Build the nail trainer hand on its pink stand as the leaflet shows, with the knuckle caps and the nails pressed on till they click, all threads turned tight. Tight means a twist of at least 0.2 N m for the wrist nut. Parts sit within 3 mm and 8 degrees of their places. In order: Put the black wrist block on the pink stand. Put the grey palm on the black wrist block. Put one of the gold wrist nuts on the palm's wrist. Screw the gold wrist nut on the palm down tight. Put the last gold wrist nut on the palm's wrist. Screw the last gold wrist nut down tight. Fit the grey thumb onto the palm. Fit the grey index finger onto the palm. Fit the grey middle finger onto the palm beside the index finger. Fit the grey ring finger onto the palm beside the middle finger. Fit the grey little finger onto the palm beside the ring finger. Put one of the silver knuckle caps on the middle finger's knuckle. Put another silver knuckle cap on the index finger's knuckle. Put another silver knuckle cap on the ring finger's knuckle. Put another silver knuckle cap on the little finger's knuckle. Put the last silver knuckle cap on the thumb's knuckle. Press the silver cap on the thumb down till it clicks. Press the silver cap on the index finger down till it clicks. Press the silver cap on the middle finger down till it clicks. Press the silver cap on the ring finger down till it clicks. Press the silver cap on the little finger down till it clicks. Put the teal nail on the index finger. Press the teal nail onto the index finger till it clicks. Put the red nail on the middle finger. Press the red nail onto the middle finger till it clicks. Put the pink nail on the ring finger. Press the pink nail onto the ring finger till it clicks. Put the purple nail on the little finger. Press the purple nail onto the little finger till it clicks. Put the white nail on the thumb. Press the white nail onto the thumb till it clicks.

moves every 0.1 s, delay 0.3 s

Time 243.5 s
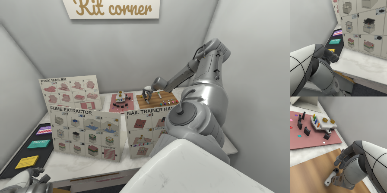C542 R508649412499600500431500572027t515529634i526572636m507572636r489543572e579537362 L400633264500600500579500439104t509510633i525388635m506387635r489387631e434647193 E447541

hold
R500499498
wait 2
R500498498500508500500
R501498498500516500500
R501498498501519500500
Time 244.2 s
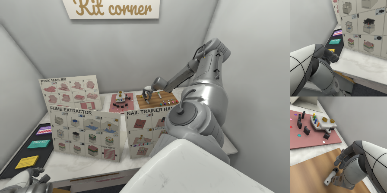C542 R508649412500600500431500572027t515529634i526572636m507572636r489543572e579537362 L400633264500600500579500439104t509510633i525388635m506387635r489387631e434647193 E447541

R501499498501519499500
R501499498500520499500
R501498498500520500500
R501498498501519500500
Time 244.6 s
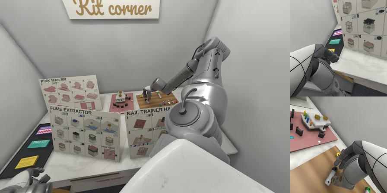C542 R508649411499600500445500583027t515529634i526572636m507572636r489543572e578536362 L400633264500600500579500439104t509510633i525388635m506387635r489387631e434647193 E447541

R501498498501519499500
R500499497500520499500
R500499498500520499500
R501499498500519500500
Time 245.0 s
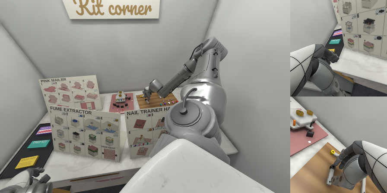C542 R509649411499600500470500595027t515529634i526572636m507572636r489543572e576536363 L400633264500600500579500439104t509510633i525388635m506387635r489387631e434647193 E447541

R501499498501519500500
R501499498501519499500
R500499498500520499500
R500498498500520499500
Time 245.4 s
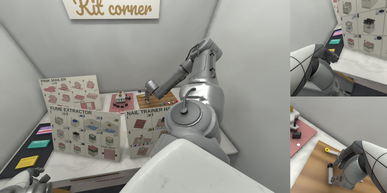C542 R509649411499600499498501600027t515529634i526572636m507572636r489543572e573538365 L400633264500600500579500439104t509510633i525388635m506387635r489387631e434647193 E447541

R500498498500519500500
R501499498500519500500e482502507
R501499499500520499500
R500498499500520499500
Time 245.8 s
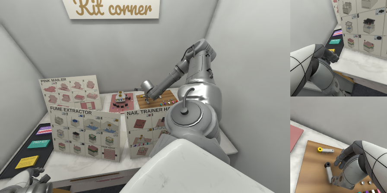C542 R510649411500600500526500596027t515529634i526572636m507572636r489543572e568540368 L400633264500600500579500439104t509510633i525388635m506387635r489387631e434647193 E447541

R501499498500519499500
R501499498500519499500
R501498498500519499500
R500498498500519500500
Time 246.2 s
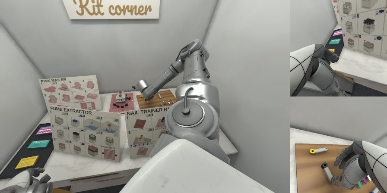C542 R510649410499600500553501585027t515529634i526572636m507572636r489543572e562540370 L400633264500600500579500439104t509510633i525388635m506387635r489387631e435647193 E447541

R500499498500519500500
R501499499500520499500
R501498499500518499500
R500498498500511500500
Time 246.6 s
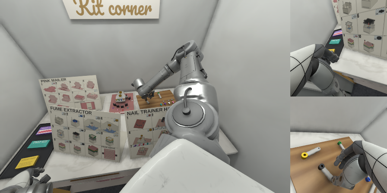C542 R510649410499600500574501567027t515529634i526572636m507572636r489543572e558542372 L400633264500600500579500439104t509510633i525388635m506387635r489387631e435647193 E447541

R500498498500504500500
hold
hold
R499503503
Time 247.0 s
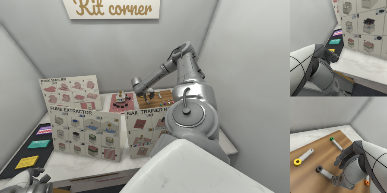C542 R511649410500600500588501548027t515529634i526572636m507572636r489543572e554543373 L400633264500600500579500439104t509510633i525388635m506387635r489387631e435647193 E447541

R498507506
R497512507501500500500
R497515506
R498516503e487509503
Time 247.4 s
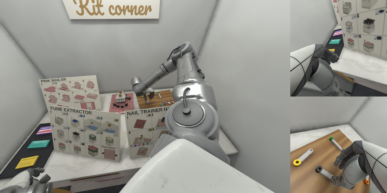C542 R510649411500600500588500547027t515529634i526572636m507572636r489543572e553544373 L400633264500600500579500439104t509510633i525388635m506387635r489387631e435647193 E447541

R499516500
R500512499
R500508498
R500503499
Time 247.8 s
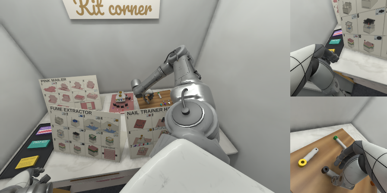C542 R509656413500600500588500547027t515529634i526572636m507572636r489543572e549548374 L400633264500600500579500439104t509510633i525388635m506387635r489387631e435647193 E447541

hold
hold
hold
R501499498500500499500t501504500i500496500m500496500
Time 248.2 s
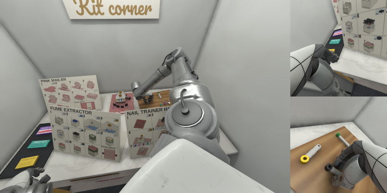C542 R509660413500600500588500547027t515529634i526572636m507572636r489543572e547550375 L400633264500600500579500439104t509510633i525388635m506387635r489387631e435647193 E447541

Rt501505500i500494500m500494500
Rt501505500
Rt501505500i500494500m500494500
Rt501504500i500494500m500494500
Rt501504500i500494500m500494500
Rt500504499i499498499m500498499
